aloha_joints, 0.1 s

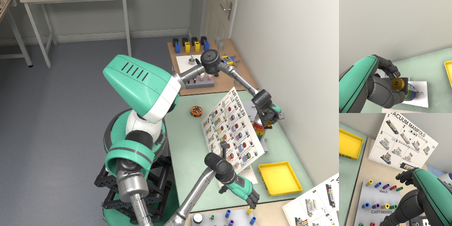R joints 87 60 -46 122 -110 101 -129, 475 -214 249, 0 0 -100, 100 0 0, 96, tips 15 -12 123, 21 106 124, 4 106 125, -13 107 122, -28 104 102. L joints 129 38 -108 90 77 -94 93, 594 215 222, 0 -1 -100, -69 -73 1, 34, tips 15 -22 125, 24 -71 126, 7 -71 125, -10 -41 66, -22 -39 59. Torso joints 217. Base. Camera 336 -745 1188, -16 67 -72, 97 25 2
[2.253, 0.661, -1.890, 1.567, 1.341, -1.637, 1.630, 0.36, 0.015, -0.022, 0.125, 0.024, -0.071, 0.126, 0.007, -0.071, 0.125, -0.010, -0.041, 0.066, -0.022, -0.039, 0.059, 1.511, 1.043, -0.803, 2.127, -1.918, 1.759, -2.251, 1.00, 0.015, -0.012, 0.123, 0.021, 0.106, 0.124, 0.004, 0.106, 0.125, -0.013, 0.107, 0.122, -0.028, 0.104, 0.102, 0.217, 0.000, 0.000, 0.000]

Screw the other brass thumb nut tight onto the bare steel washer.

[2.224, 0.493, -1.913, 1.360, 1.414, -1.854, 1.941, 0.36, 0.015, -0.022, 0.125, 0.024, -0.071, 0.126, 0.007, -0.071, 0.125, -0.010, -0.041, 0.066, -0.022, -0.039, 0.059, 1.513, 1.042, -0.803, 2.126, -1.917, 1.760, -2.250, 1.00, 0.015, -0.012, 0.123, 0.021, 0.106, 0.124, 0.004, 0.106, 0.125, -0.013, 0.107, 0.122, -0.028, 0.104, 0.102, 0.216, 0.000, 0.000, 0.000]
